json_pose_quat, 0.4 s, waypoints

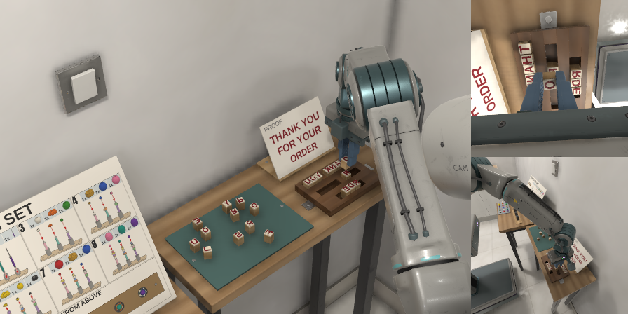R 574 -390 64, -1 1 -100, -100 2 1, 16. Base. Camera -171 533 1056, 59 -48 -64, -65 -76 -3
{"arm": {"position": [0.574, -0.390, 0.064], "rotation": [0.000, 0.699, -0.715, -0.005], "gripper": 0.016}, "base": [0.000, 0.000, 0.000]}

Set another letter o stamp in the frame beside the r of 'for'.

{"arm": {"position": [0.569, -0.407, 0.044], "rotation": [0.001, 0.700, -0.715, -0.001], "gripper": 0.000}}
